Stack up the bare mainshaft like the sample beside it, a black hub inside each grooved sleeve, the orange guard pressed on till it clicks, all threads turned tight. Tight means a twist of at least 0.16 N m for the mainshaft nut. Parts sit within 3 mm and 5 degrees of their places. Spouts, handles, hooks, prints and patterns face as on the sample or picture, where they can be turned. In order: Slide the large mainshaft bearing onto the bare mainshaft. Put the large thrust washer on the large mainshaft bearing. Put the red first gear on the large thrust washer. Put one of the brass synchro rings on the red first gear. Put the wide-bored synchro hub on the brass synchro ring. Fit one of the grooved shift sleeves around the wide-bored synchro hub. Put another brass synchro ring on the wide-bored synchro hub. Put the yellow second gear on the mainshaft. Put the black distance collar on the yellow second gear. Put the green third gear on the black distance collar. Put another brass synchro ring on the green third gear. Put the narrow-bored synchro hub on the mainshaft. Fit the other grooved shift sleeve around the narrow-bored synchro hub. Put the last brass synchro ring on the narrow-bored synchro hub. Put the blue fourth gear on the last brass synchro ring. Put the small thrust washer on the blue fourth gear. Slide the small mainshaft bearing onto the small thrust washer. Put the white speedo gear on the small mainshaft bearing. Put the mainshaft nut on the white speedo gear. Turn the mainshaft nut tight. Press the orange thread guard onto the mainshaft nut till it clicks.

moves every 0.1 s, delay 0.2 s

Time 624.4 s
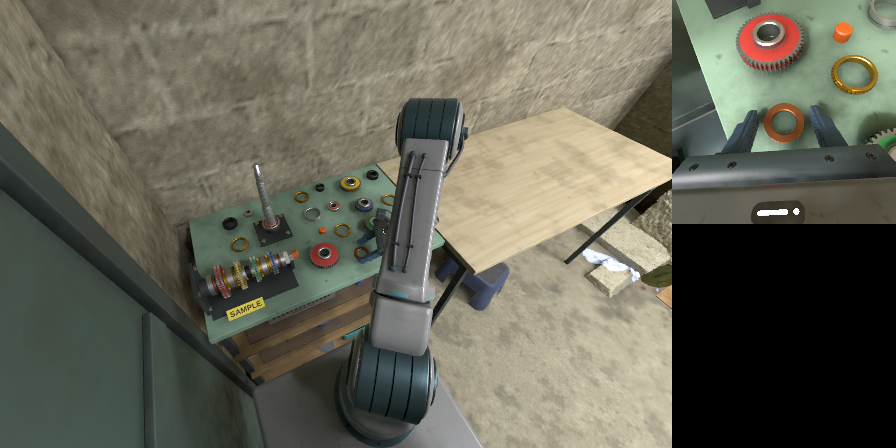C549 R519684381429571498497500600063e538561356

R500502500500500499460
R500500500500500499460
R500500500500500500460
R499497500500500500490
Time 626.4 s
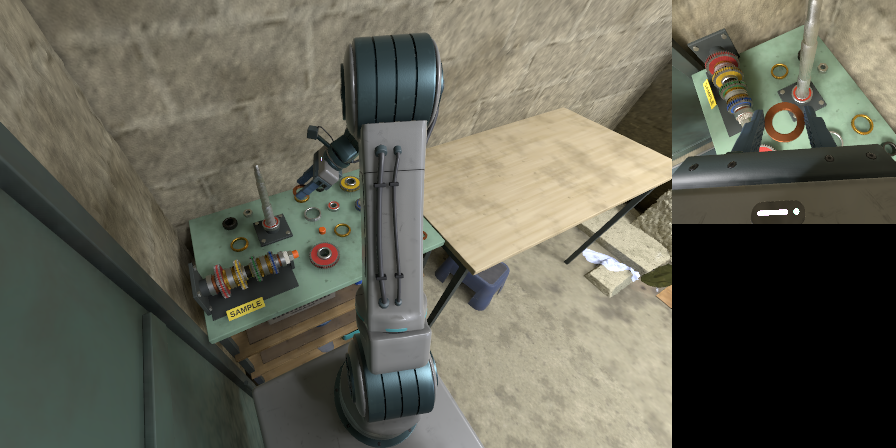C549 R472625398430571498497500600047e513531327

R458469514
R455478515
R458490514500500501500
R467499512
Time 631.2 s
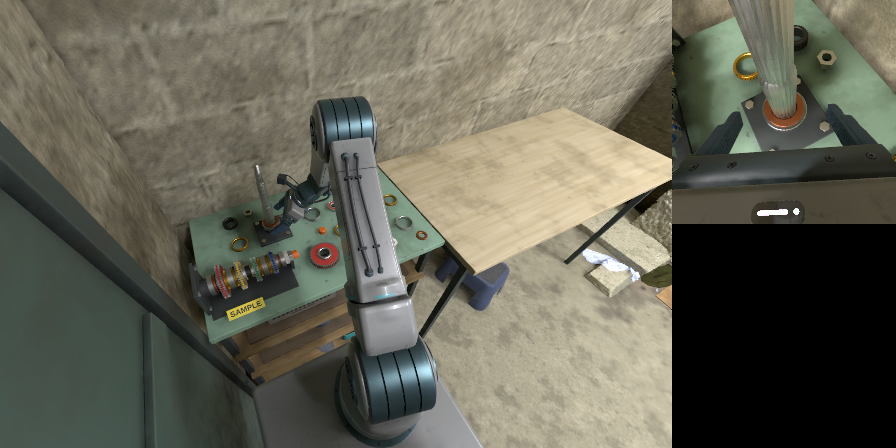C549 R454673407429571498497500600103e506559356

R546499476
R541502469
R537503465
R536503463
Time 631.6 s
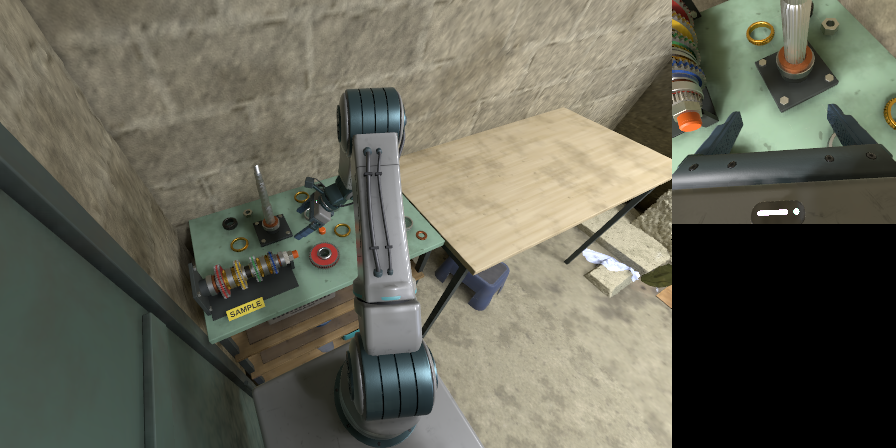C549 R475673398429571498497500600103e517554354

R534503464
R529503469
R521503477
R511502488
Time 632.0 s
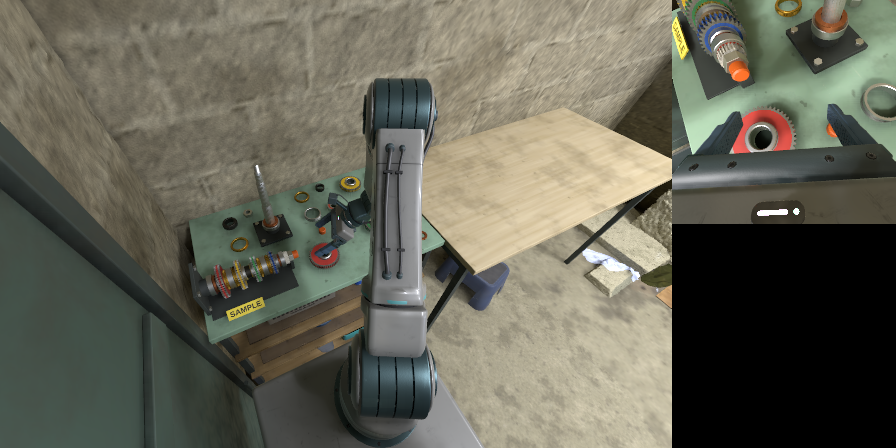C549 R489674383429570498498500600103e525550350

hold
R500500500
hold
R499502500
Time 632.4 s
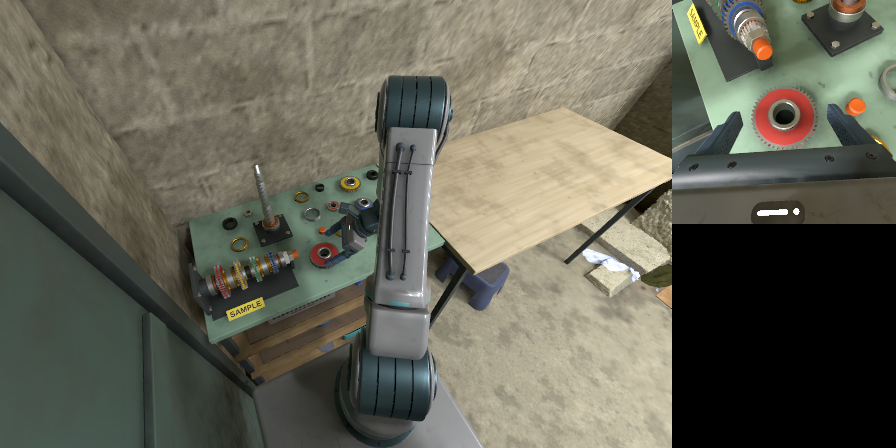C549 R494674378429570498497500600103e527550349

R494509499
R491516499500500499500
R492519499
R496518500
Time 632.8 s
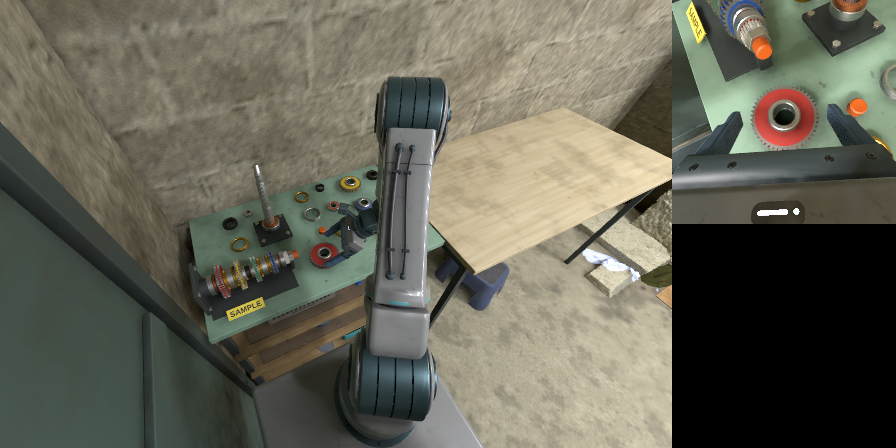C549 R492677378429571498497500600103e527552352

R499511500
hold
hold
R500499500500500500460
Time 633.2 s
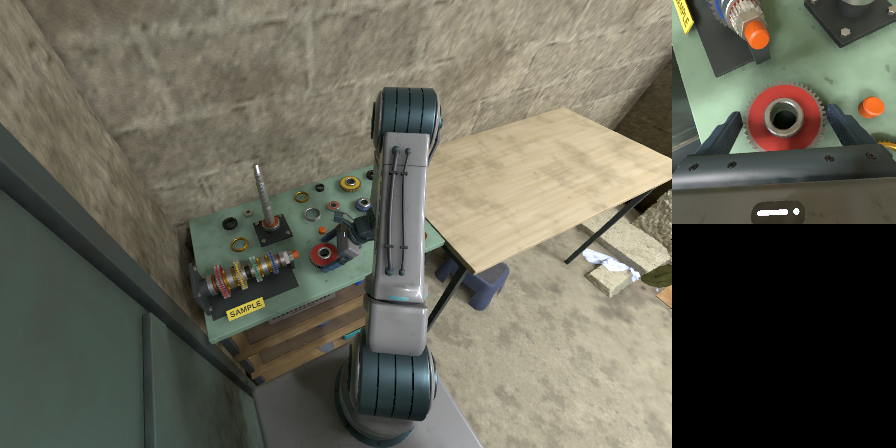C549 R490683378430571498497500600103e527556355

R500500500500500500460
R500500500500500500460
R500500500500500500490
R500500500500500500490
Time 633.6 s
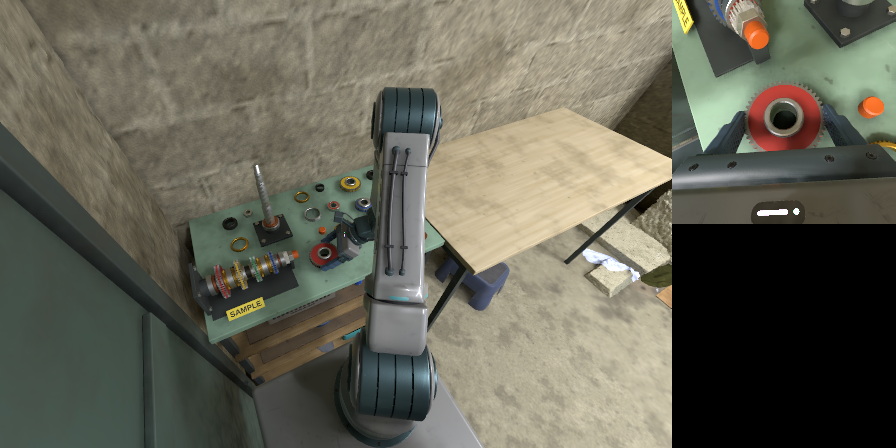C549 R490683378430571498497500600091e527556355

R498492500500500500490
R497479502
R492463504
R488452507
R484449510
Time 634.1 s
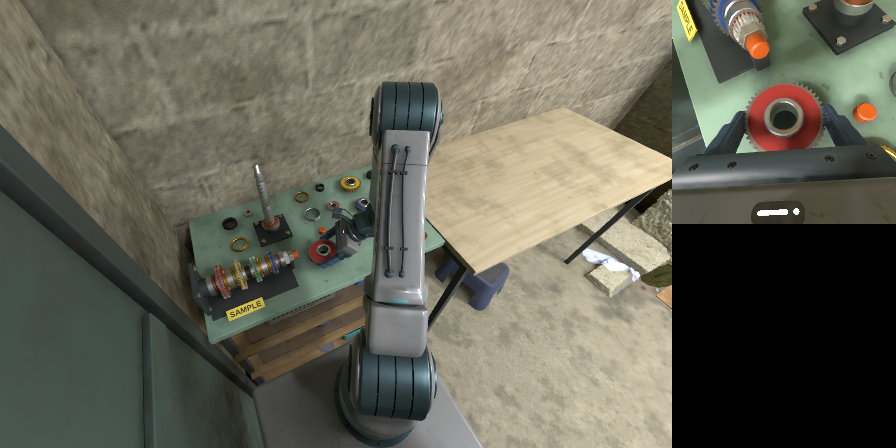C549 R489675379430572498497500600091e524550349

R483451511
R482452511
R481452511
R481452512
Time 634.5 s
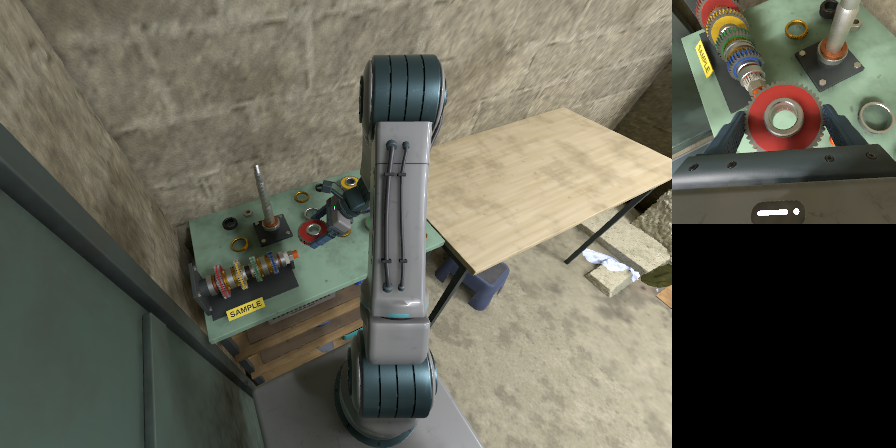C549 R481654383430572498497501600091e519537337

R481452512
R482452512501499501500
R482451511
R482451511500500501500
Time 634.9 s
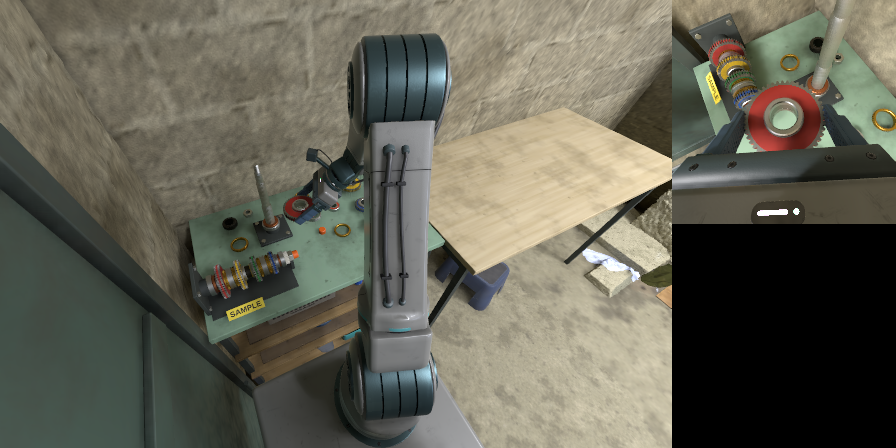C549 R473634389430572497497500600091e515530326

R481452512
R479455513
R475458515
R469471520
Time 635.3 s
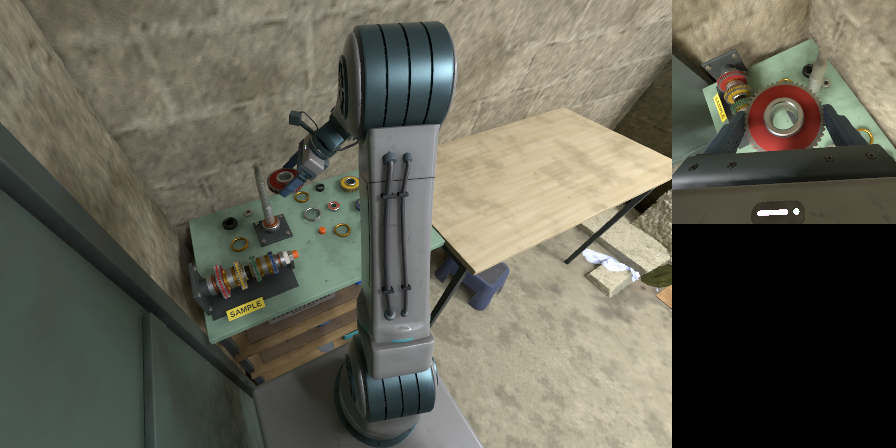C549 R465615394430572497496500600091e513527320

R463487524
R464501523
R471508519
R483507511
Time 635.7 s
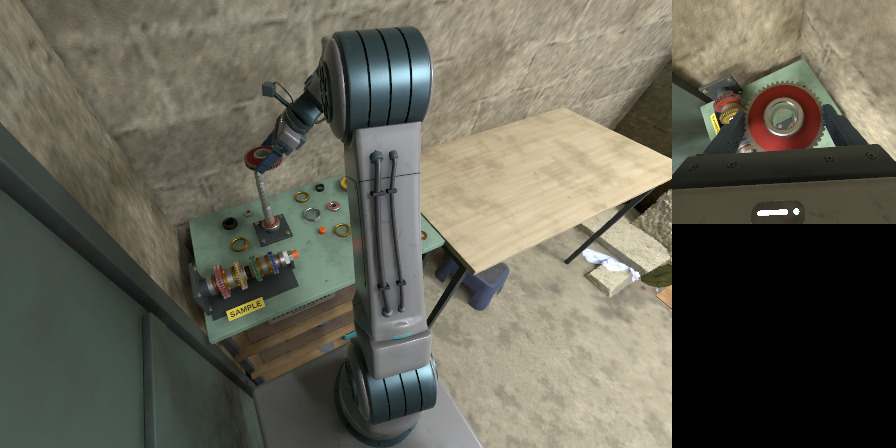C549 R450608404430572497496501600091e508531325

R494503504
hold
R502497499
hold
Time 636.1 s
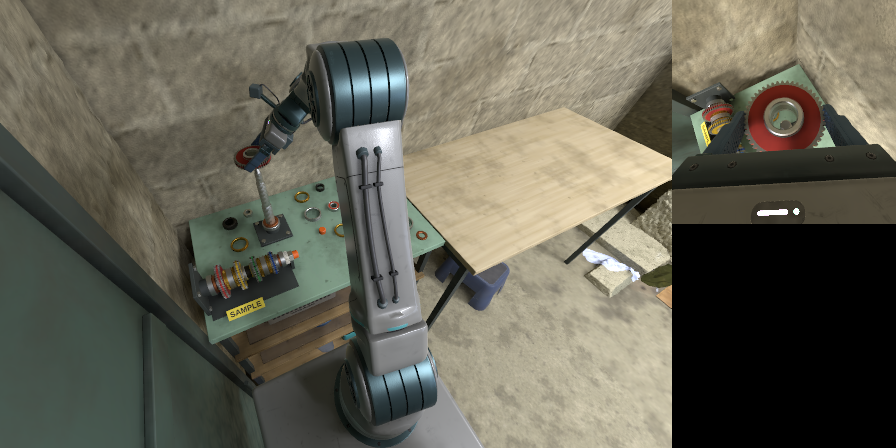C549 R445611407430571497497500600091e505533329

R501498500500500501500
R501500500
R502511500500500501500
R502523500500500502500
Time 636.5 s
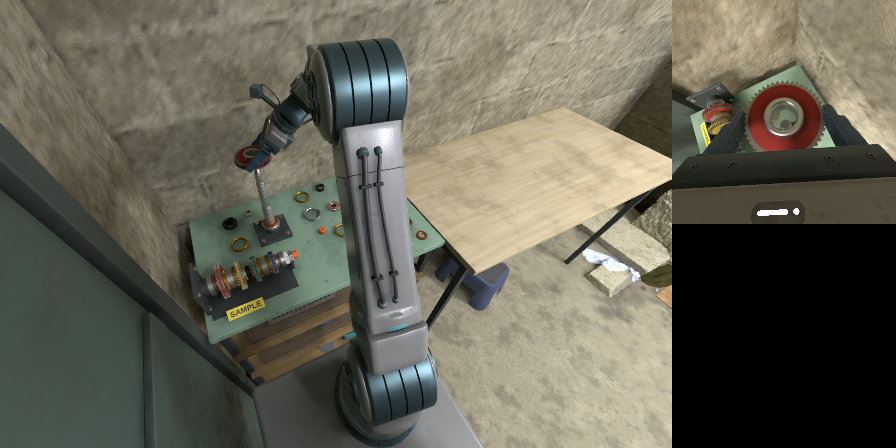C549 R445611407430571497497500600091e505533329

R502536500
R501543500
R501546499
R501546499
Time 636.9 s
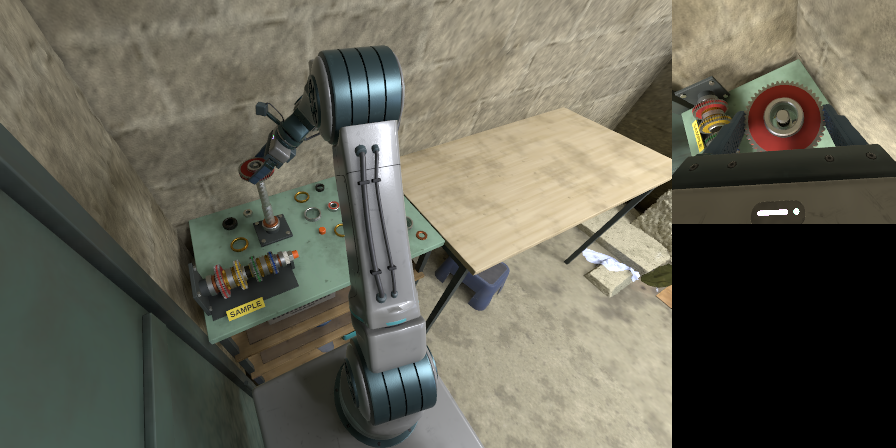C549 R445626407429570498497500600091e505538335

R501544500
R501541500
R501533499
R501526499e496513512
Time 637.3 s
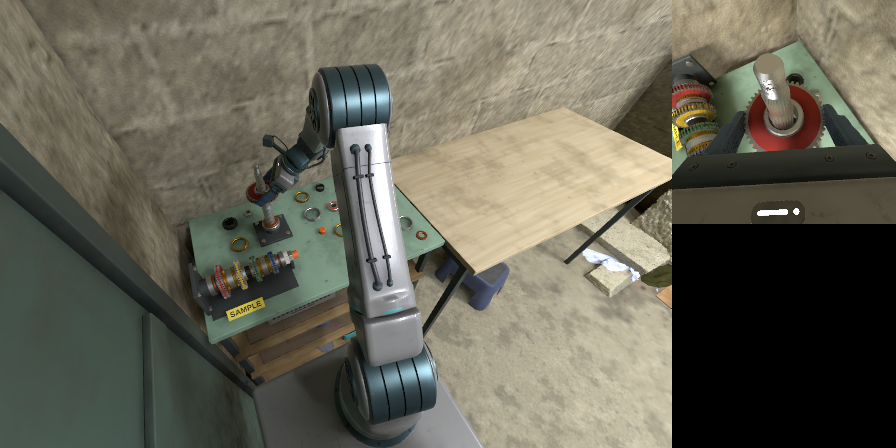C549 R445647407429570497496500600091e504546345

R501526499
R501531500
R500533500
R500531500
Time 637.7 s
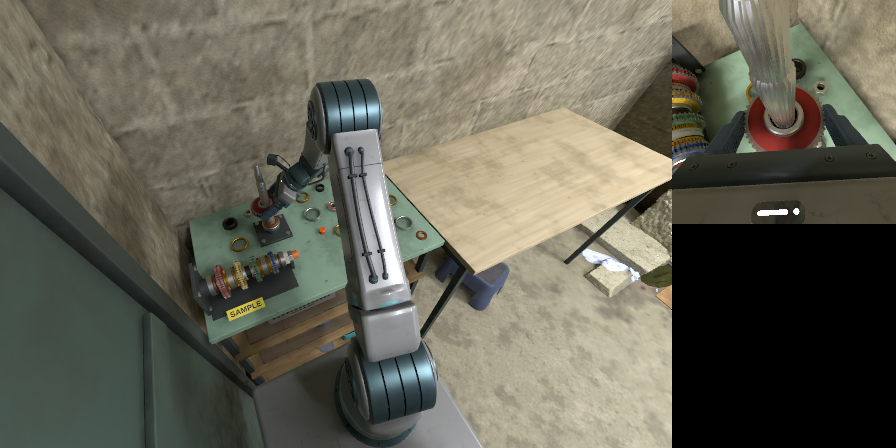C549 R445660407429570497496500600091e503553351

R500521500
R500511500
R501503500
hold
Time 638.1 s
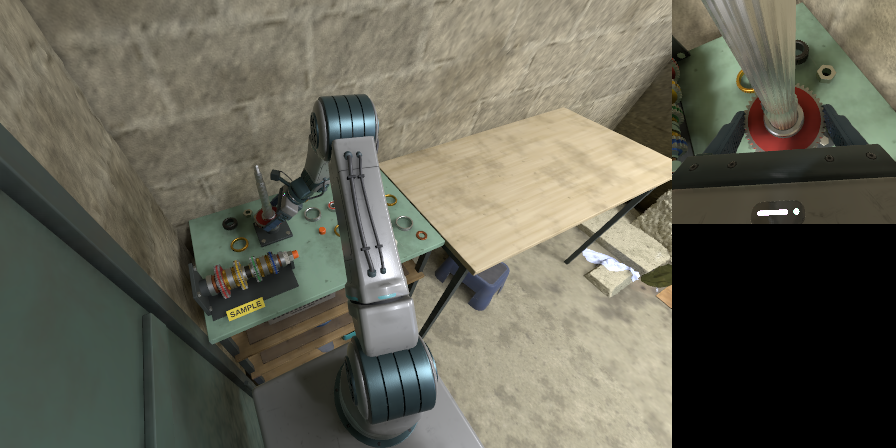C549 R445671407429570497496500600091e503560356

hold
R501498500
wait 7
R500500500500500500513
hold
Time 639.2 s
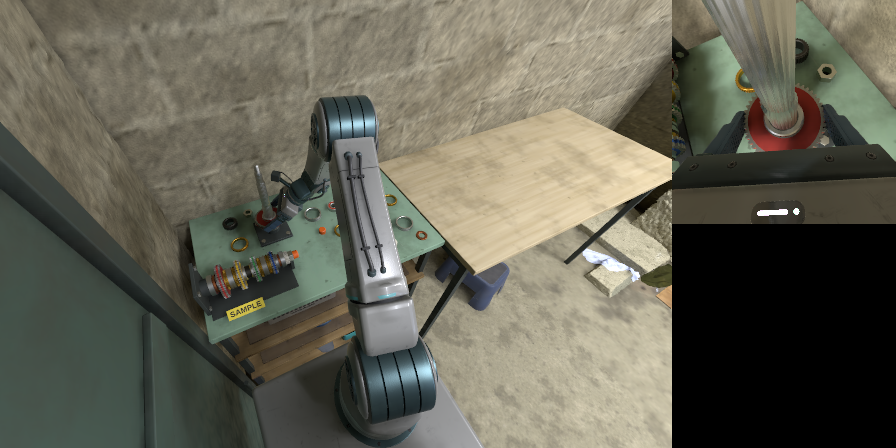C549 R445671407429570497496500600090e503560356

R501500499
R508497501
R518492504
R527489514501501500500
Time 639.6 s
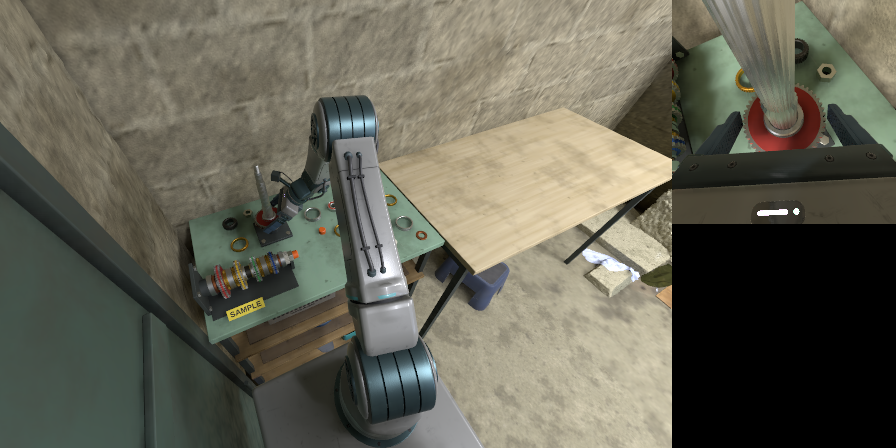C549 R446670407429570497496500600103e504559356

R530489525
R527494535
R522499542
R519502545
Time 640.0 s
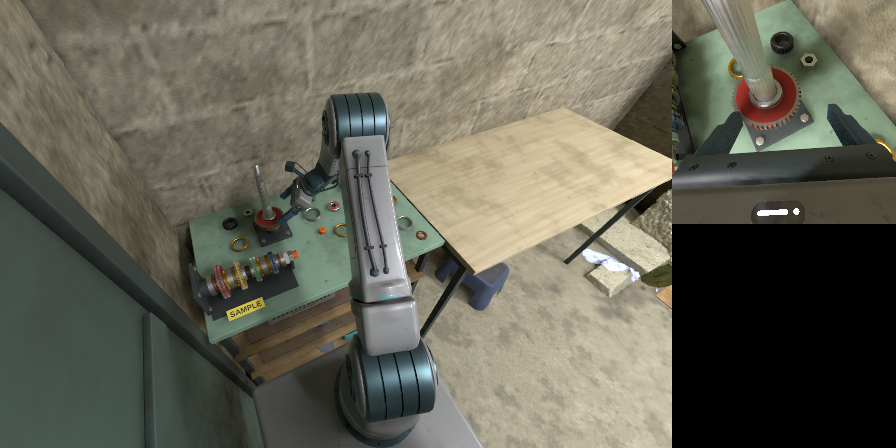C549 R458666417429570498497499600103e508560357

R517503546
R517505545500500500500
R516508544
R512514535
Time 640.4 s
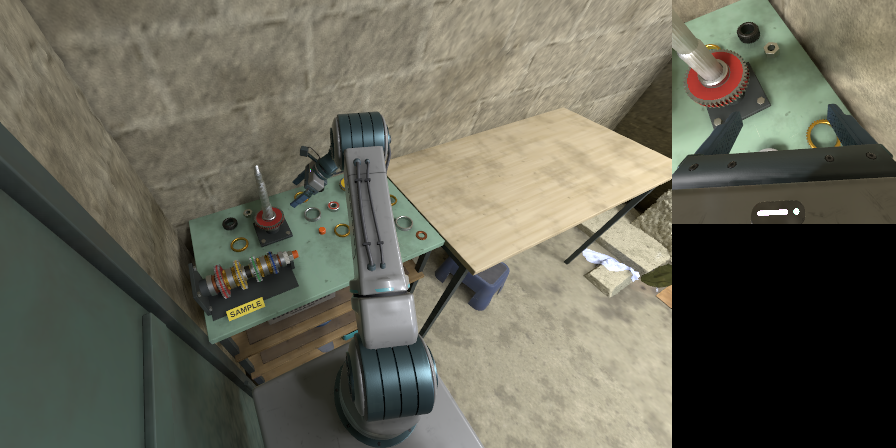C549 R466668436429570498497500600103e511575365

R507518522
R503514511
R501506504
hold
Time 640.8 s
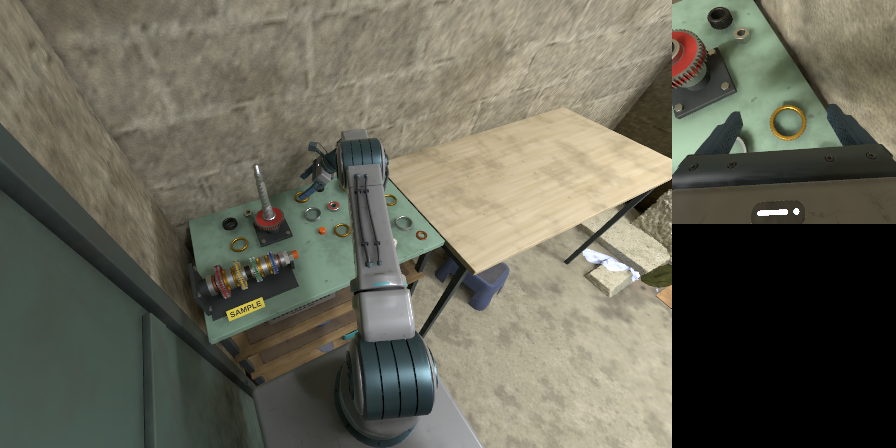C549 R470674446429570497496500600103e513590371

hold
hold
hold
R496509500500500500467
R492519500500500499500
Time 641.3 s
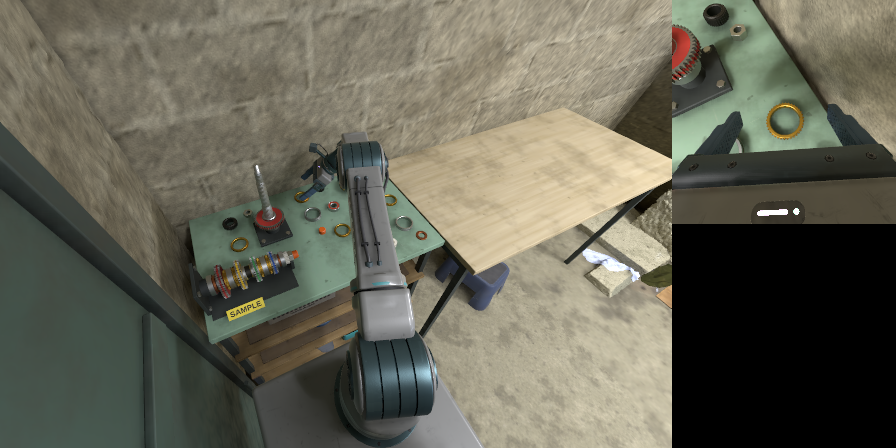C549 R470675447429570498497500600103e513590371

R492524499
R495520500
R499512500
hold
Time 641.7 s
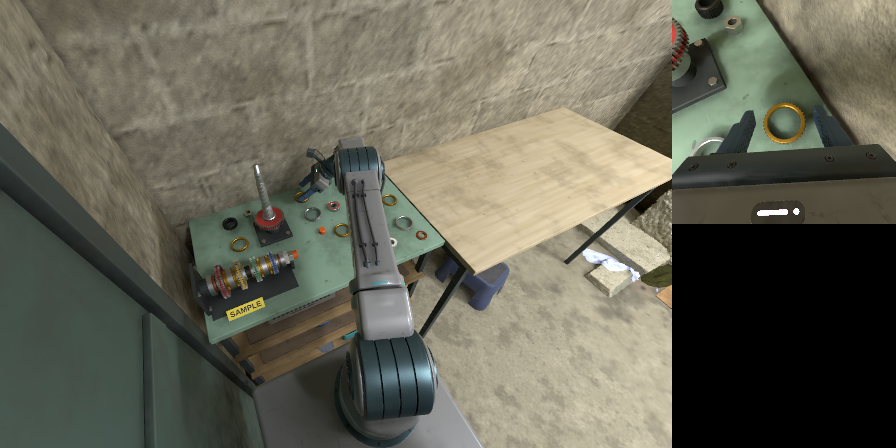C549 R467682446430571498497500600070e511596372

hold
hold
R500500500500500500460
R500500500500500500460
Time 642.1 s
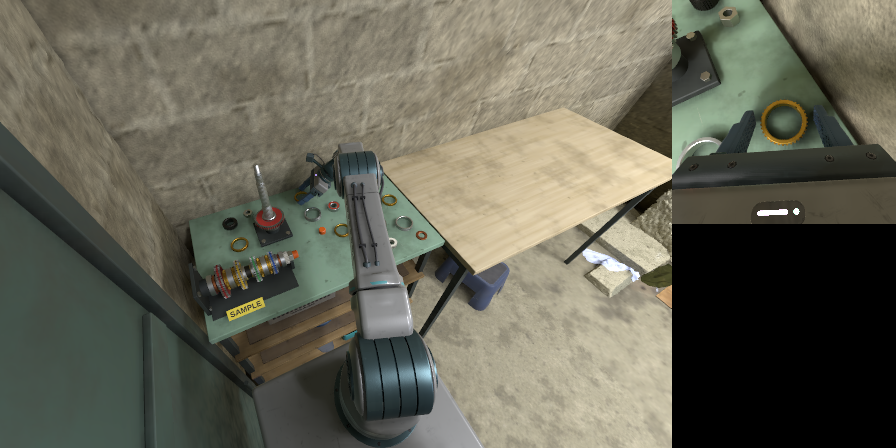C549 R467684447430571498497500600070e511597372

R500500500500500500460
R500500500500500500490
R500498500500500500490
R500486499500500500490
R499471498
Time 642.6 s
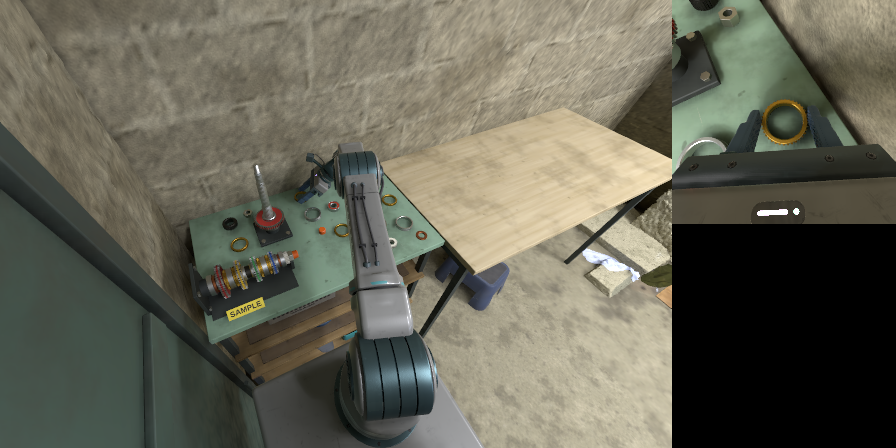C549 R467684447429571498497500600056e511597372

R497458494
R495452490
R492450485
R490452482
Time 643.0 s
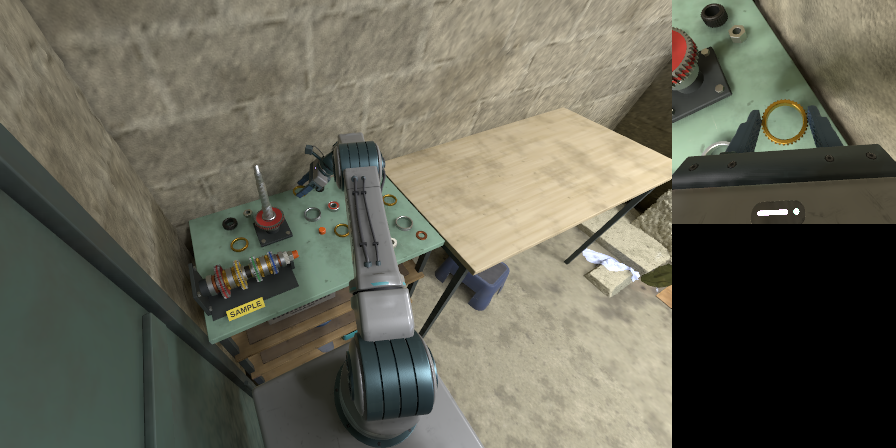C549 R466671445429571498497500600056e511582368

R489453480
R489453479e492460477
R489453478
R488454478
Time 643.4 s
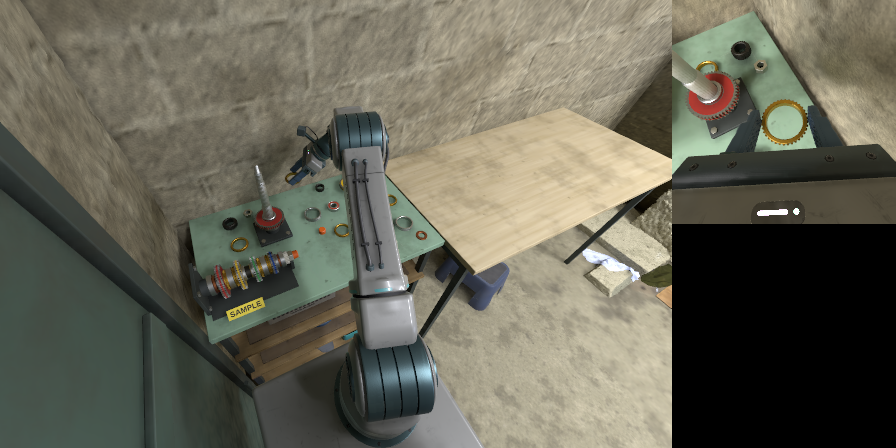C549 R462650437429571498497500600056e508564359

R489454479
R489454479
R488454478
R487456476
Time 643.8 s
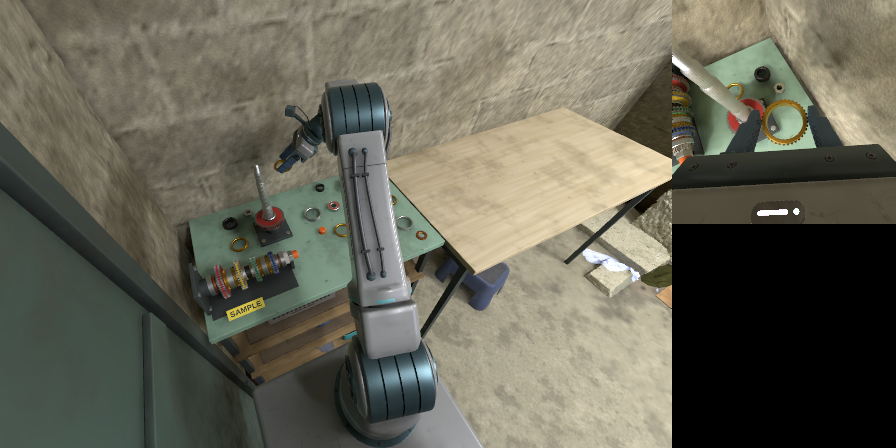C549 R457630428429571498497500600056e506549348

R484464469
R481475464
R481489466
R485499473
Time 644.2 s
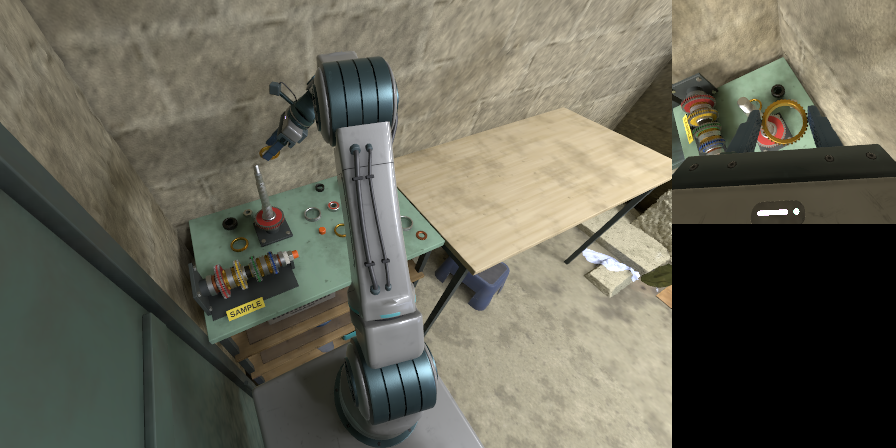C549 R450613417429571498497500600056e505537334

R492502485
R498501495
hold
R500500500
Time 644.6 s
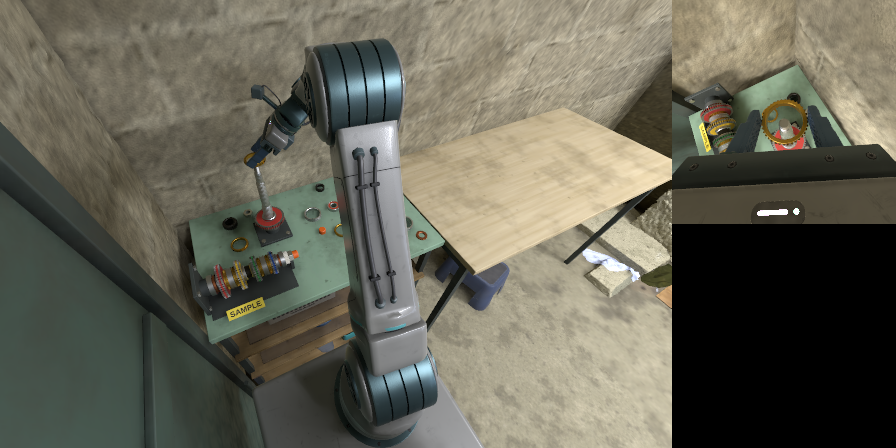C549 R445611407429571498497500600056e504533329

R500501500
R500511500
R500523500
R499535500
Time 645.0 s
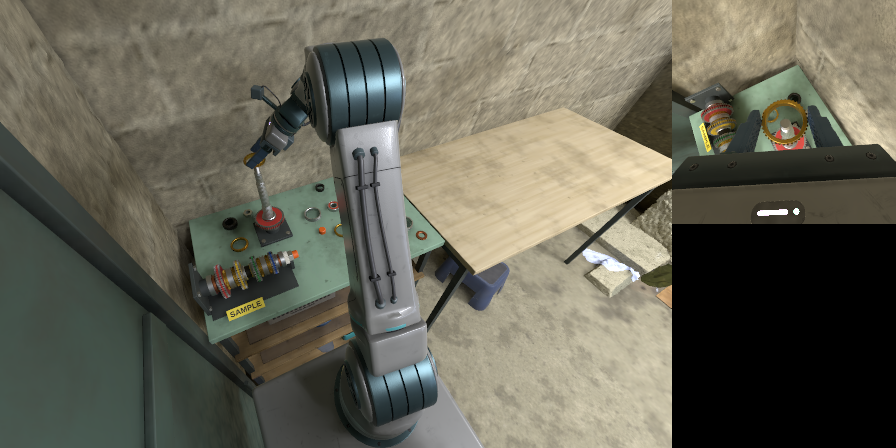C549 R445612407429571498497500600056e504534330

R500543500
R501547500
R501547500
R500546500
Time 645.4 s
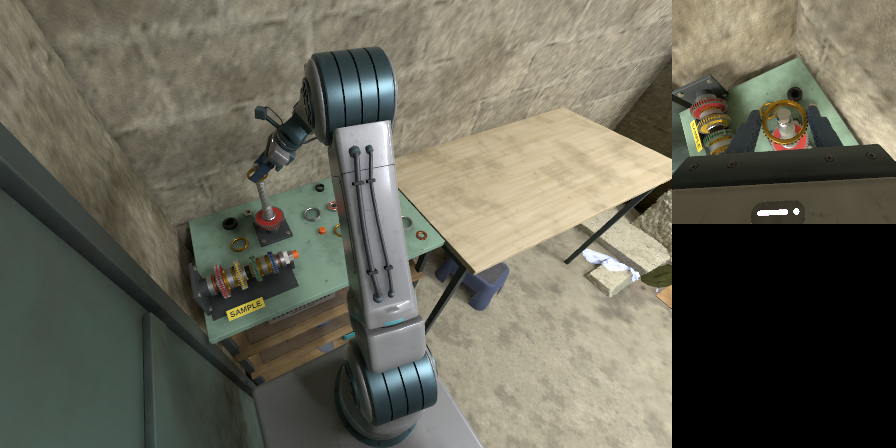C549 R445628407429571498497500600056e503539337

R500547500
R501547500
R501545500
R500537499
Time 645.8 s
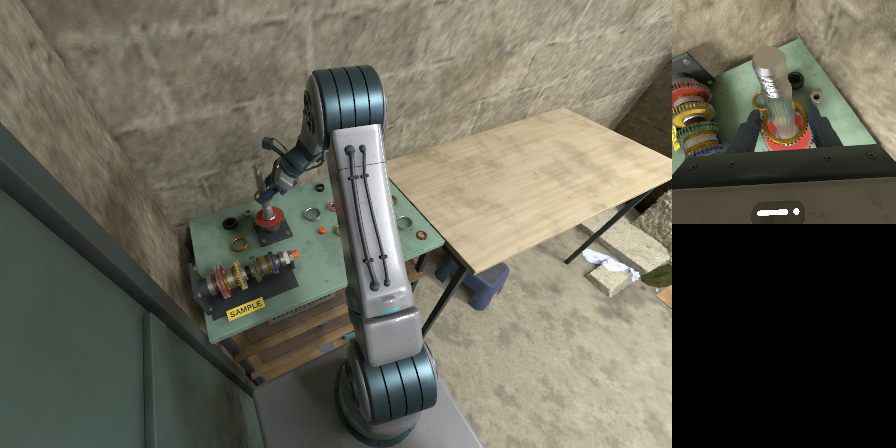C549 R445649407429571498497500600056e503548346

R500528499
R500519500
R500512500
R500506500
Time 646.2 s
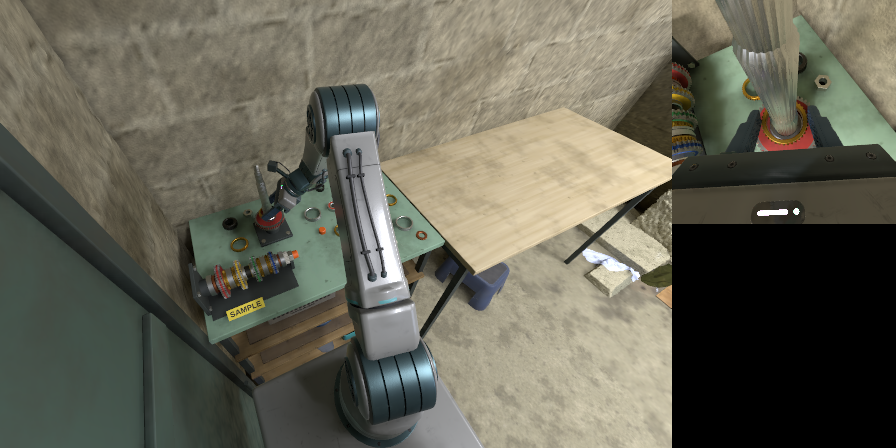C549 R445664406429571498497500600056e502555353

hold
hold
R500500500500500500500
hold
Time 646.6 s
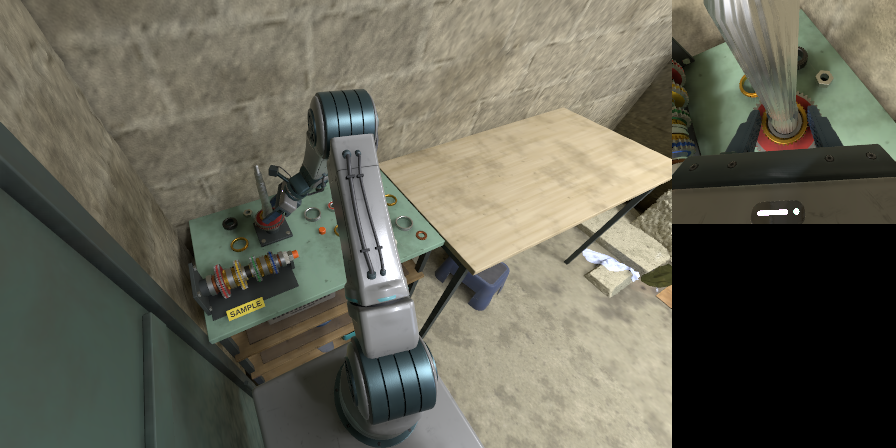C549 R445666407429571498497500600056e502556353

hold
hold
R500500500500500500513
hold
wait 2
